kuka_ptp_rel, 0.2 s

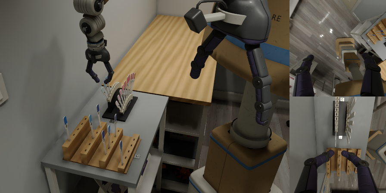R joints 88 59 -115 90 -70 -2 -14, 329 -473 218, -10 -7 -99, -70 71 2, 18, tips 0 -18 146, 0 17 146. L joints 134 18 -108 96 -83 41 -106, 369 178 536, 0 0 -100, 0 -100 0, 126, tips 0 75 146, 0 -74 147. Torso joints 723. Base. Camera 672 441 770, -43 -72 -54, -87 50 2

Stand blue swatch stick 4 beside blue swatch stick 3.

R: PTP_REL {A1 -2.32, A2 -3.55, A3 2.38, A4 -0.76, A5 3.80, A6 -0.39, A7 2.70}
R: GRIP(18.3)
L: PTP_REL {A1 0.04, A2 0.00, A3 0.11, A4 0.14, A5 -0.01, A6 0.01, A7 0.18}
